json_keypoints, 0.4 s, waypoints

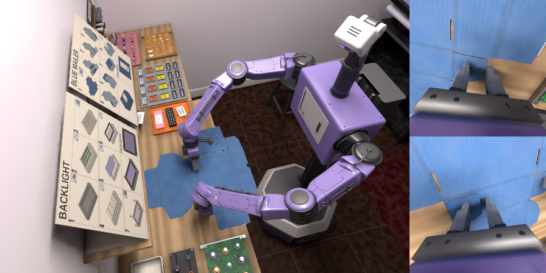R 622 -48 27, 1 31 -95, 1 95 31, 35. L 624 174 15, 0 -10 -100, 1 100 -10, 35. Base. Camera 661 615 1184, -8 -57 -82, -97 23 -6
{"right": {"points": [620.8, -84.8, 140.9, 621.1, -74.3, 18.2, 622.0, -21.6, 35.2]}, "left": {"points": [624.3, 185.3, 134.1, 624.6, 201.1, 12.0, 623.9, 146.1, 17.4]}, "base": [0.0, 0.0, 0.000]}

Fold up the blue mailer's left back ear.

{"right": {"points": [622.6, -84.9, 135.0, 623.1, -75.0, 12.2, 623.9, -21.8, 29.2]}, "left": {"points": [627.1, 177.5, 148.2, 627.2, 194.2, 26.2, 626.5, 139.4, 31.1]}, "base": [0.0, 0.0, -0.001]}
